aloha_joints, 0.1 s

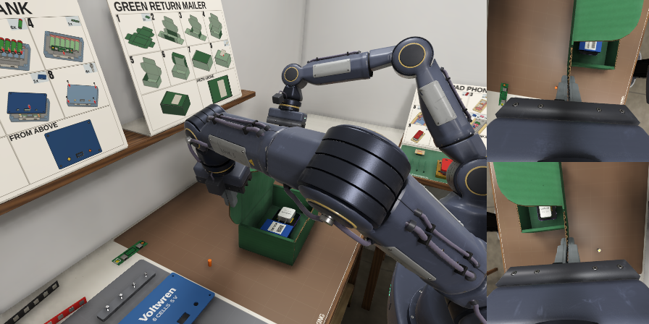R joints -7 38 -6 67 6 75 -91, 568 -148 179, -1 38 -93, 100 4 0, 2. L joints 25 38 44 77 -25 73 -65, 544 169 177, 4 -37 -93, -99 -10 0, 2. Torso joints 450. Base. Camera 192 696 593, 46 -77 -45, -86 -52 0
[0.432, 0.655, 0.773, 1.346, -0.441, 1.269, -1.134, 0.02, -0.125, 0.662, -0.101, 1.176, 0.102, 1.316, -1.592, 0.02, 0.450, 0.000, 0.000, 0.000]

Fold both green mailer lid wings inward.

[0.435, 0.543, 0.724, 1.500, -0.410, 1.108, -0.872, 0.00, -0.183, 0.557, -0.160, 1.359, 0.117, 1.143, -1.351, 0.00, 0.450, 0.000, 0.000, 0.000]
